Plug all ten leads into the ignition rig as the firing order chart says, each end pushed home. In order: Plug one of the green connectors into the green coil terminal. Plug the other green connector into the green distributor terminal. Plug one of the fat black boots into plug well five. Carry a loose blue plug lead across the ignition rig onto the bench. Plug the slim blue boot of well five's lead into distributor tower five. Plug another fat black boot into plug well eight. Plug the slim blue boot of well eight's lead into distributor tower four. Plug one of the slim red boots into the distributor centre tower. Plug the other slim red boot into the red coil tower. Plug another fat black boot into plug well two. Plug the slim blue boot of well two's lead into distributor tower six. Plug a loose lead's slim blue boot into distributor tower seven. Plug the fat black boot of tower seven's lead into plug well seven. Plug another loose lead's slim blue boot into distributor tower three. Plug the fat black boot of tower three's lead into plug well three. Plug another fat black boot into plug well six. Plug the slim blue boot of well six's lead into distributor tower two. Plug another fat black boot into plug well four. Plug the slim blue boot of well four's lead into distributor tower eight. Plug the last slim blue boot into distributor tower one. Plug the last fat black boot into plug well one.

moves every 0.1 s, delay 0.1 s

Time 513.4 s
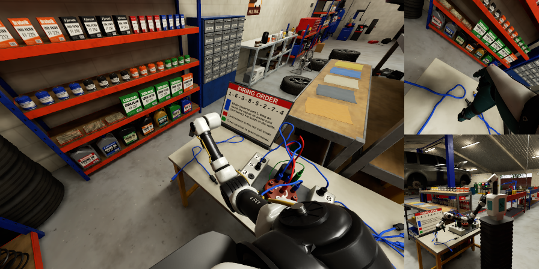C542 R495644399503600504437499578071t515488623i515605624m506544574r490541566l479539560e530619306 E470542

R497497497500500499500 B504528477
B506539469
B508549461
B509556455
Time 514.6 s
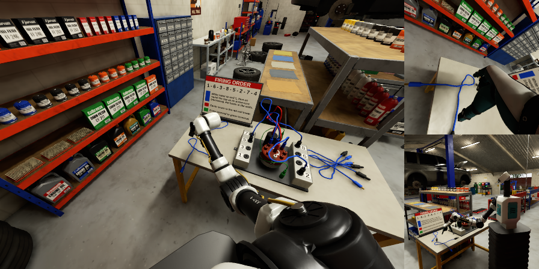C542 R495644399504600503437500578071t515487623i515605624m506544574r490541566l479539560e530619306 E470542

B505532473
B503521482
B501510492
hold
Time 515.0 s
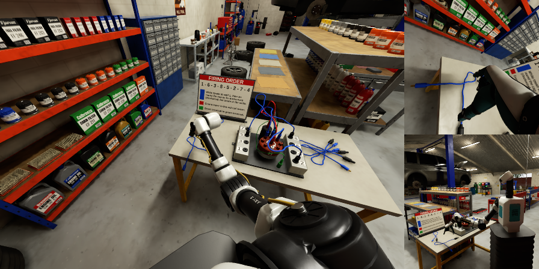C542 R496644399504600503437500578071t515487623i515605624m506544574r490541566l479539560e532619307 E470542

hold
hold
hold
hold
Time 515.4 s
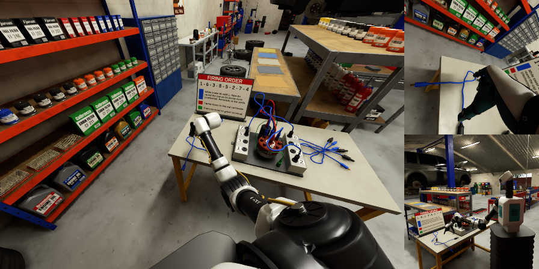C542 R495644399504600503437500578071t515487623i515605624m506544574r490541566l479539560e530619306 E470542

hold
hold
hold
R500498499
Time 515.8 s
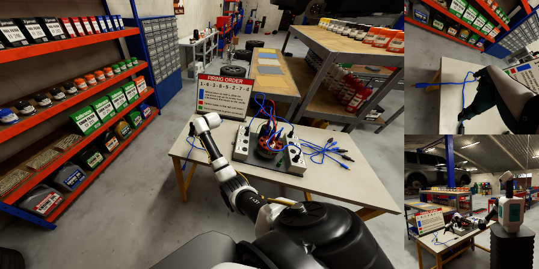C542 R495644399504600503437500578071t515487623i515605624m506544574r490541566l479539560e531619307 E470542

hold
hold
hold
hold
hold
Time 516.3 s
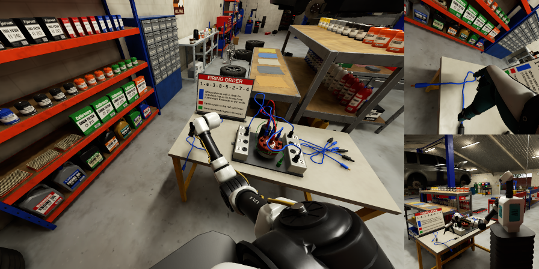C542 R495644399504600503437500578071t515487623i515605624m506544574r490541566l479539560e530619307 E470542

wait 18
R498496497500498500500t500513501i499492501
R495495494500496500500t501517500i500488501
R491501491500492500500t500515498i500488501
R487511488499490501500t500511492i500493499
R486516486499489501500t500512485i500492490
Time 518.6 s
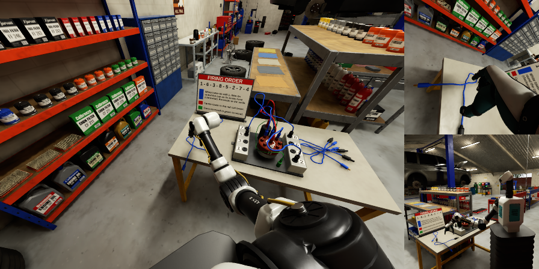C542 R492644396504600503431500572048t515504622i515591626m506544574r490541566l479539560e529620306 E470542

R485515486499489501500t501510486i500490485
R486514486500488500500t501511490i501490483
R486515486500488500500t500504496i501491490
R486517486499488501500t500505498i501491496
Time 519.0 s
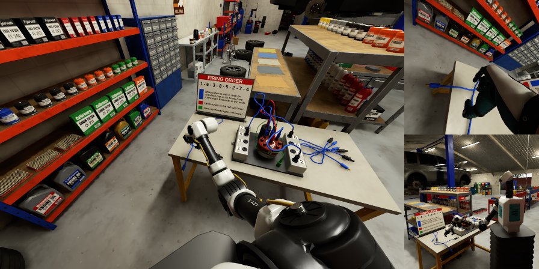C542 R487651392503600503420500560028t516518607i516578610m506544574r490541566l479539560e528621303 E470542

R486517487499489501500t500503499i500499501
R487516487500489501500t501513497i501492497m500500498r500500498l500500498
R487516487500489501500t501502500i501498499m500500501r500499500l501500500
R486515486499488501500i500498499m500500501l500500501
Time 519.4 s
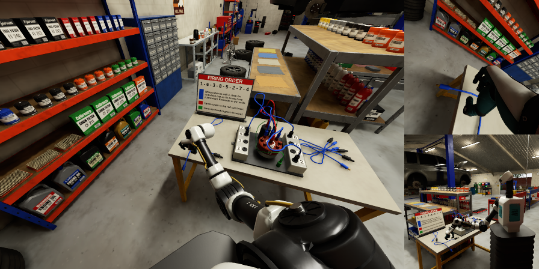C542 R481659387501600502412500547016t516526605i517571607m506544573r490541565l479539559e526622301 E470542

R486515486499488500500t500503499i501492498m500500499r500500499l500500499
R489518488500490500500t500498501i500500501m500501500r500501500l500500501
R491523491500493500500m500500501
R495522494t500496501m500500501r500500501l500500501
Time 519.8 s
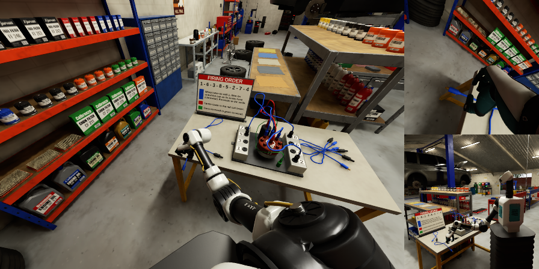C542 R476667382500600502406500533014t517526606i517567607m506544573r490540565l479539559e523622300 E470542

R498516496500498500500
R500508498
hold
hold
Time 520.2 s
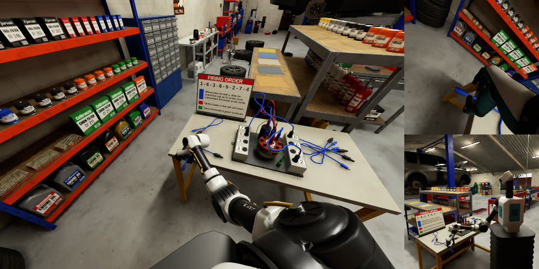C542 R475673381500600501405500530018t517523606i517570608m506544574r490540566l478539560e522622300 E470542

hold
R499507497502501500500
R498517495503501499500
R498525494503501499500
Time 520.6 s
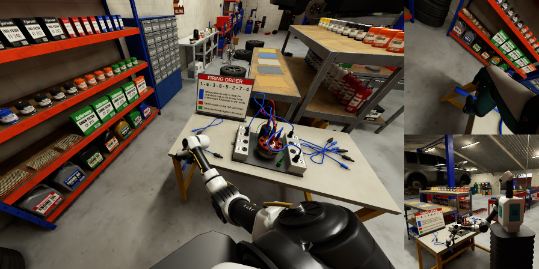C542 R475677381501600503405500531018t517523606i517570608m506544574r490540566l478539560e522623299 E470542

R498525496
R499521497
R500515499
R500507499
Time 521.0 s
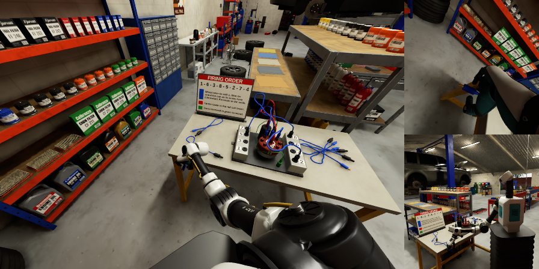C542 R475686380501600504405500532018t517523606i517570608m506544574r490540566l478539560e521623298 E470542

hold
R500498499
Rt500505500i500495500
hold
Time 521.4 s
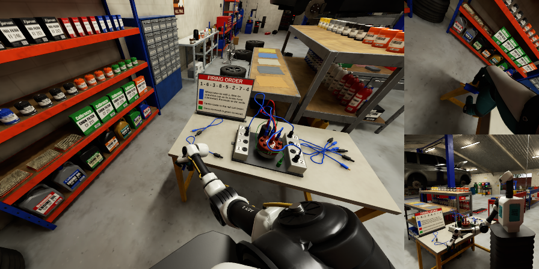C542 R475687380501600505405500532017t517524606i517569608m506544574r490540566l478539560e521623298 E470542

Ri500495500
Ri501495500
Rt501502500i501495500
Ri501495500
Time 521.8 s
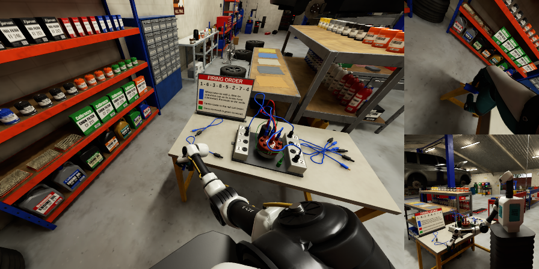C542 R475687380501600505405500532009t517528606i518563608m506544574r490540566l478539560e521623298 E470542

Rt500503500i500495500
Rt500504500i500495500
Rt500503500i500499500
Rt501508496i502492495m500500499r500500499l501500499
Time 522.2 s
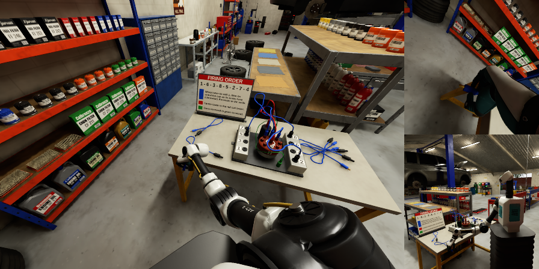C542 R475687380501600505405500532005t517531607i518559609m506544574r490540566l478539560e521623298 E470542

Rt502517490i504483488m500500497r500500497l501500497
Rt503523486i505478483
Ri505479485m500500497r500500497l501500497
Rt502523486i505477484m500500497r500500497l501500497
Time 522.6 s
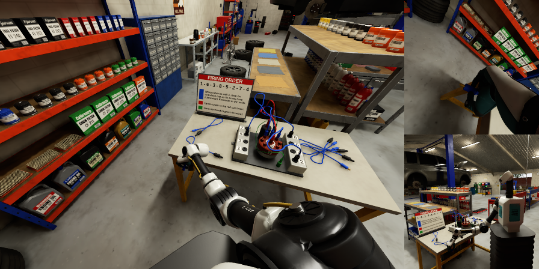C542 R475687380501600505405500532002t518533606i518558607m506544571r490540563l479539557e521623298 E470542

Rm500500497
Rm500500497r500500497l500500498
Rm500500497r500500497l500500498
R499499499
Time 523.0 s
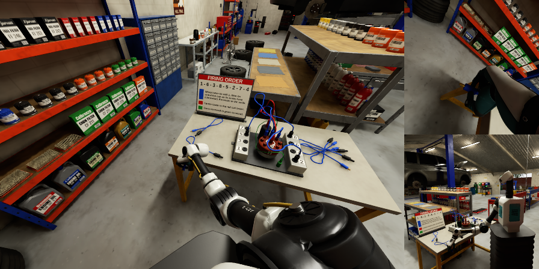C542 R475687380501600505405500532002t518534606i519558608m506544567r490540559l479539554e521623298 E470542

Rm500500497r500501498l500501498
hold
hold
Rm500501498r499501499l500501499
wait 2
R500486500501500500500r500501499l500501499
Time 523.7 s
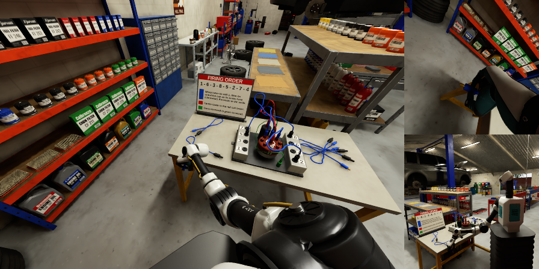C542 R474687380501600505405500532002t518534606i519559608m506545563r490541557l478541552e521623298 E470542

R500472501
R501457503504499499500
R502448505508497498500
R504443509512496498500
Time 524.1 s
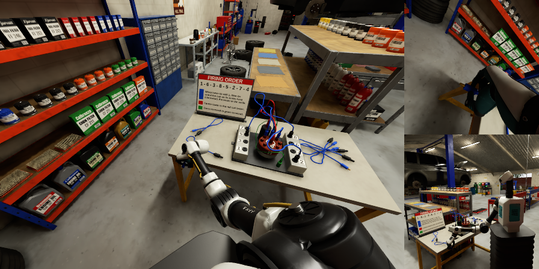C542 R475675381502600509405499531002t518534606i519559608m506545563r490542556l478542551e522624297 E470542

R505445512515495497500
R506445513516494497500
R506445512516494497500
R507444511516495497500
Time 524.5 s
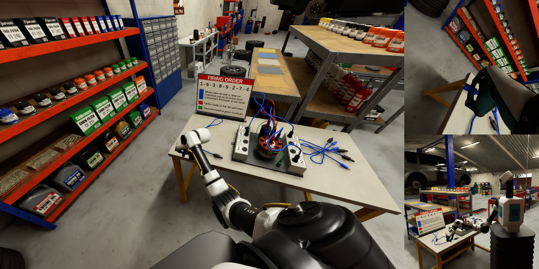C542 R477653387504596529403497523002t518534606i519559608m506545563r490542556l478542551e523624298 E470542

R507444510515495497500
R507445510515495497500
R507445511516495497500
R507446511517495497500
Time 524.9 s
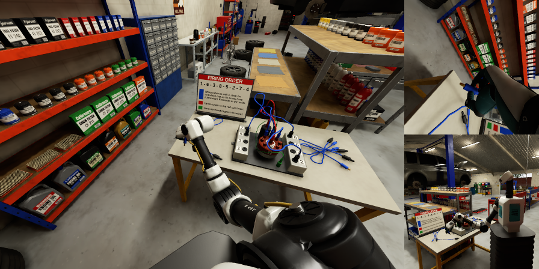C542 R481630393506587549401497516002t518534606i519559608m506545563r490542556l478542551e524622301 E470542

R507445511517494497500
R506445509515495497500
R505446507513496498500
R503456503508498499500
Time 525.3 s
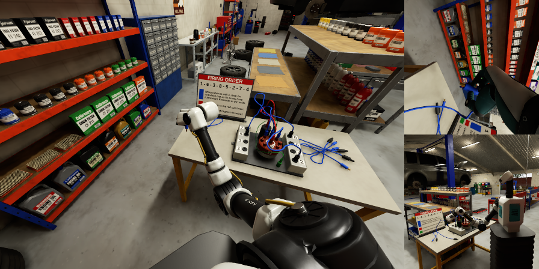C542 R483608398505573568400499508002t518534606i519559608m506545563r490542556l478542551e524618307 E470542

R502468501504499499500
R500482499t502521487i506476482r500501500
hold
hold
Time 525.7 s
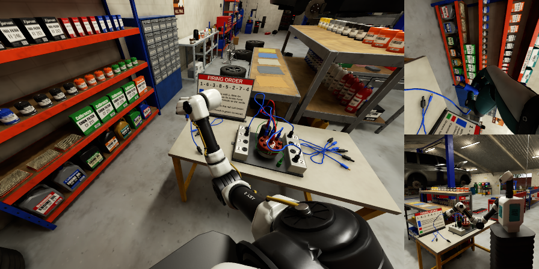C542 R484597399505570572400500506002t518534606i518558608m506545563r490543556l478542551e523615311 E470542

R500498498
hold
hold
hold
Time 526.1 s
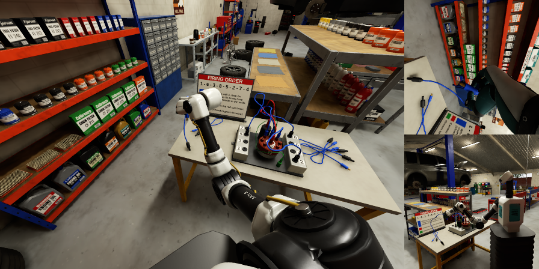C542 R484597399505570572400500507002t518534606i518558608m506545563r490543556l478542551e523615311 E470542

hold
hold
hold
hold
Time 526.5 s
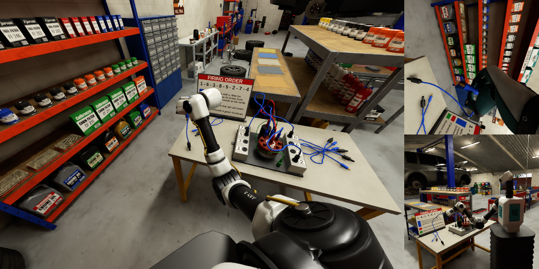C542 R484597399505570571400500507002t518534606i518558608m506545563r490543556l478542551e523615311 E470542

hold
hold
hold
hold
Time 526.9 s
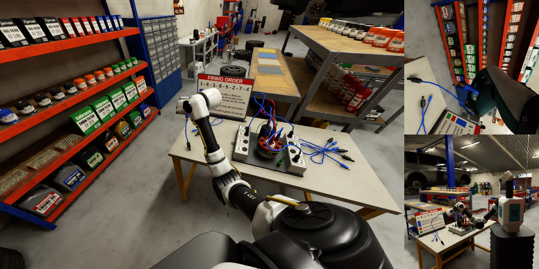C542 R484597399505570571400500507002t518534606i518558608m506545563r490543556l478542551e523615311 E470542

B500500499
B496496493
B488490480
B480484467
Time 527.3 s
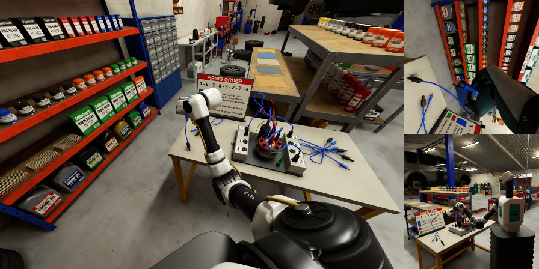C542 R485597399505570571400500507002t518534606i518558608m506545563r490543556l478542551e527615309 E470542

B473479456
R504497497 B468475449
B467475446
B469476448
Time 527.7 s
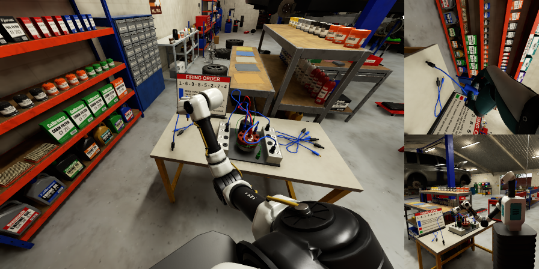C542 R485597398505570572400500507002t518534606i518558608m506545563r490543556l478542551e528615309 E470542

B472478454
B479483465
B486489477
B494496490
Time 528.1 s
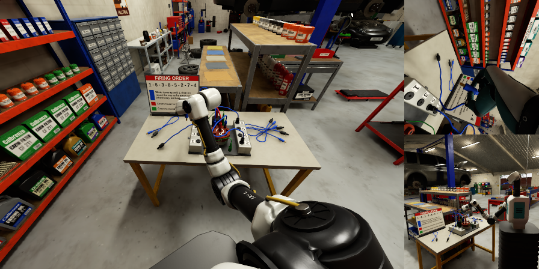C542 R483597399504570572400499506002t518534606i518558608m506545563r490543556l478542551e522615311 E470542

hold
hold
hold
hold
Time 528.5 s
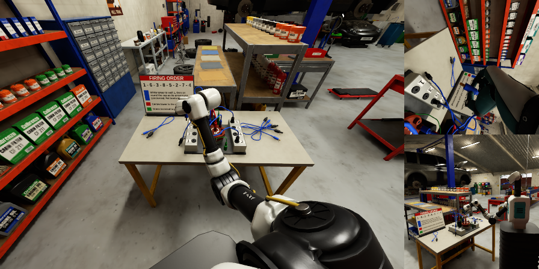C542 R484597399505570571400500506002t518534606i518558608m506545563r490543556l478542551e524615310 E470542

hold
hold
hold
hold
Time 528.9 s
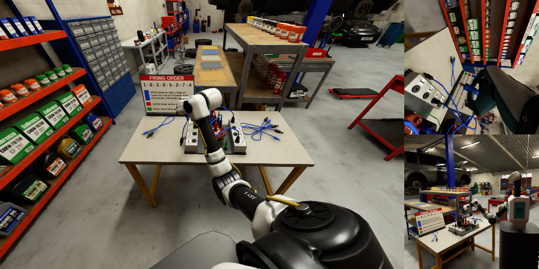C542 R484597399505570572400500507002t518534606i518558608m506545563r490543556l478542551e523615311 E470542

hold
hold
Rt501521487i506476481
hold
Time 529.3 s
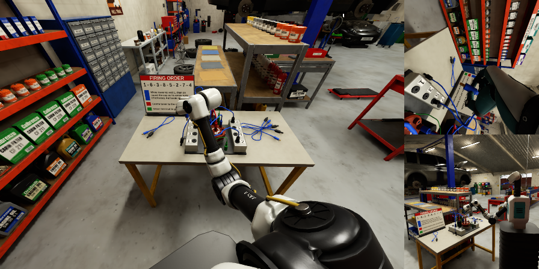C542 R484597399505570571400500507002t518534606i518558608m506545563r490543556l478542551e523615311 E470542

hold
R499504494
R499514487501499500500
R499527478
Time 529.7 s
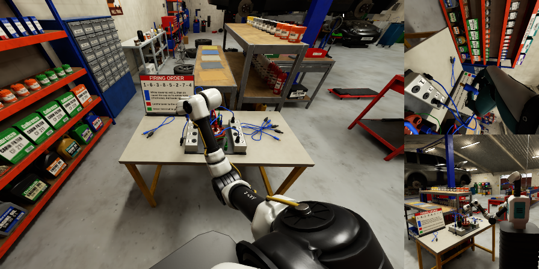C542 R484599398504570571400500506002t518534606i518558608m506545563r490543556l478542551e524617308 E470542

R500537470502499500500
R503542466502499500500
R508543466503499500500
R518539469
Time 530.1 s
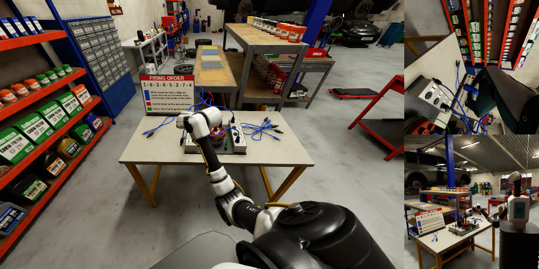C542 R485614387503568573400500505002t518534606i518558608m506545563r490543556l478542551e529628291 E470542

R530535472502500500500
R542527480502501499500
R549520487503502499500
R551514498503501500500
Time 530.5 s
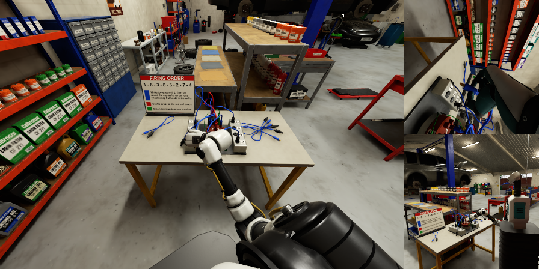C542 R498628377504566575400500506002t518534606i518558608m506545563r490543556l478542551e555631279 E470542

R549510509503499500500
R544506522503498500500
R540503533504497500500
R536500541505496500500
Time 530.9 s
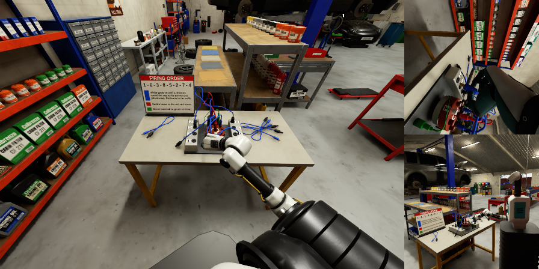C542 R517632382503562578400500504002t518534606i518558608m506545563r490543556l478542551e587613283 E470542

R532498545506495500500
R527498545507494500500t503524485i506476483
R522499542509492500500
R516500538511491500500
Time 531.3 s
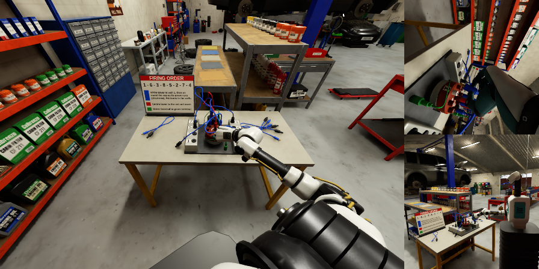C542 R530632400497556583400500497002t518534606i518559608m506545563r490543556l478542551e592602292 E470542

R511500534511491501500
R507500533512493502500
R505501534514495502500
R503502535516497502500
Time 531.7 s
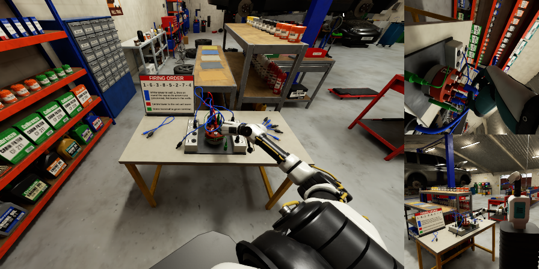C542 R535632415487541590401500486002t518534606i518558608m506545563r490543556l478542551e586603300 E470542

R502503533517498502500
R501503529514499502500
R500503525
R498501518
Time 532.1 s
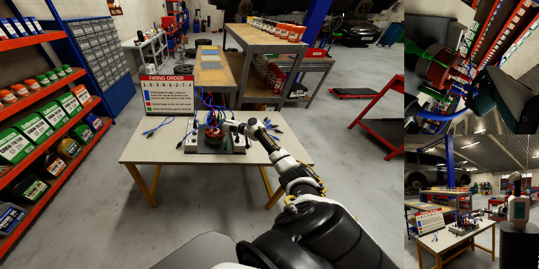C542 R537634428484522596401500484002t519534606i518558608m506545563r490543556l478542551e575604309 E470542

hold
hold
hold
hold
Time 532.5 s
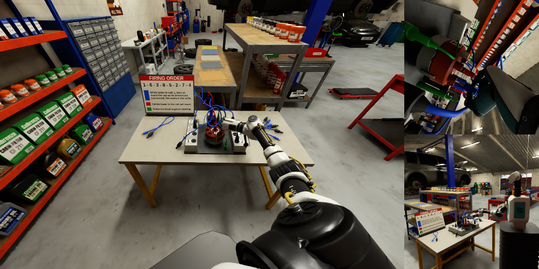C542 R537634431484521596401500484002t520534606i518558608m506545563r490543556l478542551e572603311 E470542

hold
R496499501501499496500
R495500501502499493500
R495502500502499494500
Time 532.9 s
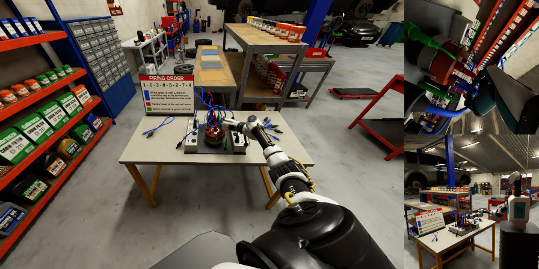C542 R536635431485521597401504484002t520534606i518558608m506545563r490543556l478542551e571604311 E470542

R496503500
R497504500
R498503500
R498502500
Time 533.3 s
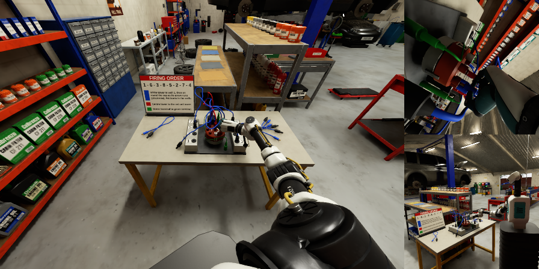C542 R536637432485520597402506484002t520534606i518558608m506545563r490543556l478542551e570605312 E470542

R499502499
hold
R499502500
hold
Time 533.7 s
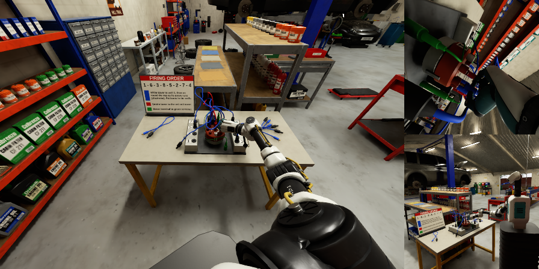C542 R536638432485520597402506484002t519534606i518558608m506545563r490543556l478542551e570605312 E470542

hold
hold
R498499500
R498496500
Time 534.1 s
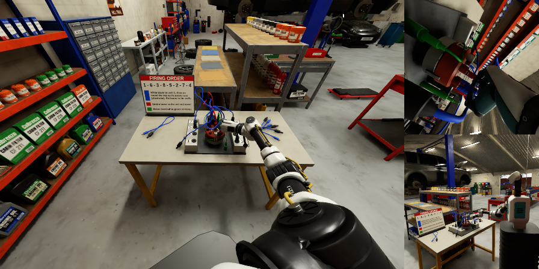C542 R536637432485520597402506484002t519534606i518558608m506545563r490543556l478542551e570605312 E470542

R499493500
R499490500
R498491499
hold
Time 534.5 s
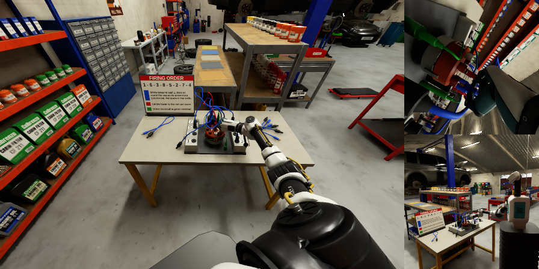C542 R536636431485520597402506484002t520534606i518558608m506545563r490543556l478542551e571604311 E470542

hold
hold
R498497500497499497500
R498497500495499495500
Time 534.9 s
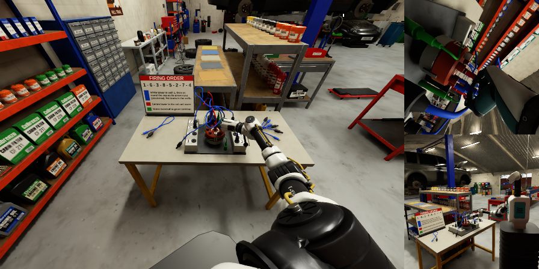C542 R536636431485522597402507484002t520534606i518558608m506545563r490543556l478542551e571604311 E470542

R498497500493499495500
R498497500493500495500
R498498500
R498500500498499498500
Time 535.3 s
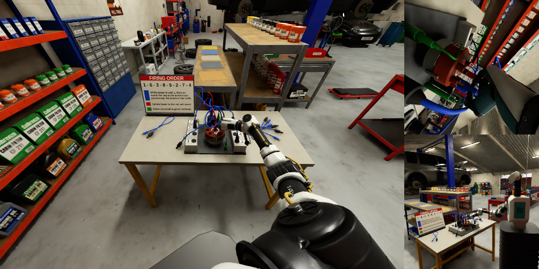C542 R536636431487530594402510483002t520534606i518558608m506545563r490543556l478542551e570605312 E470542

R499501500
R498501500
R498502499
R498502499
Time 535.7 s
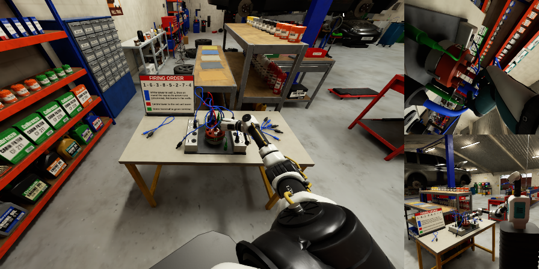C542 R536638431486531594402511482002t520534606i518558608m506545563r490543556l478542551e569605312 E470542

R499500499
hold
hold
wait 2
R499499499495500498500
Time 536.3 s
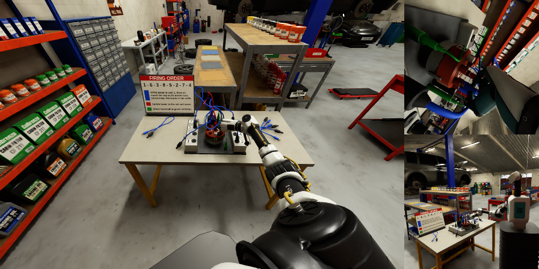C542 R536638431486531594402511482002t520534606i518558608m506545563r490543556l478542551e569605313 E470542

R499499499491501498500
R499500499488501497500
R499501499488500498500t502524484i506475482
R500504499492499500500
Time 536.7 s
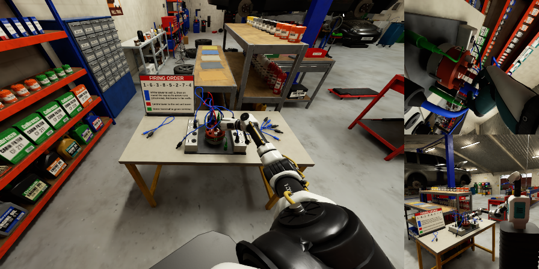C542 R536639431488542590402511482002t519534606i518558609m506545563r490543556l478542551e566603315 E470542

R502508498496498502500
R502511498498497502500
R502513498498497502500
R502515498498497501500
